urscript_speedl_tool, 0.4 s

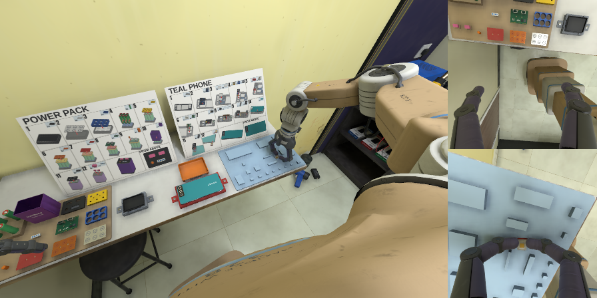R 239 614 472, 0 100 0, 57 0 -82, 9, tips 0 -13 130, 0 13 130. L -423 383 35, 0 100 0, 86 0 51, 126, tips 0 75 146, 0 -74 147. Base. Head -30 50. Camera 618, 0 77 64, 100 0 0

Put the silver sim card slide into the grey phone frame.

speedl(in_tool([-0.015, -0.004, -0.053, 0.00, 0.00, 0.19]), a=5) # right
rq_move(255) # right
set_thumb([0.000, 0.000, 0.000]) # right
set_index([0.000, 0.000, 0.000]) # right
speedl(in_tool([0.000, 0.001, 0.000, 0.00, 0.00, 0.00]), a=5) # left
rq_move(0) # left
set_thumb([0.000, 0.000, 0.000]) # left
set_index([0.000, 0.000, 0.000]) # left
set_base([0.000, 0.000, 0.000])
set_head([0.00, 0.00])
